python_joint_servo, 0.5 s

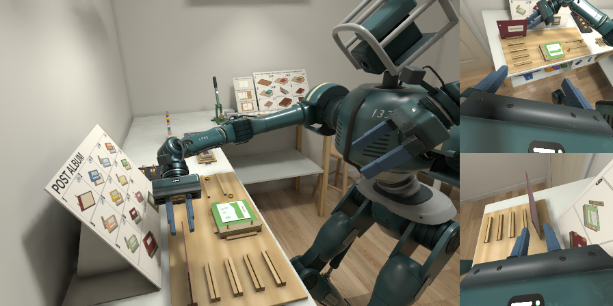R joints 79 16 -71 51 -64 60 -57, 641 15 894, 14 81 -57, 98 -18 -1, 30. L joints 58 62 -2 142 -78 96 34, 326 197 1065, 56 -50 -66, -63 -77 4, 110. Torso joints 267. Base. Camera 737 539 1269, -36 -86 -36, -91 40 -4
right.servo_j([1.380, 0.284, -1.245, 0.895, -1.111, 1.046, -1.003])
right.gripper.move(0.030)
left.servo_j([1.004, 1.079, -0.037, 2.480, -1.370, 1.669, 0.588])
left.gripper.move(0.110)
torso.move(0.267)
base.move(0.000, 0.000, 0.000)

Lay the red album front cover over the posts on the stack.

right.servo_j([1.380, 0.187, -1.250, 0.793, -1.118, 1.031, -1.029])
right.gripper.move(0.002)
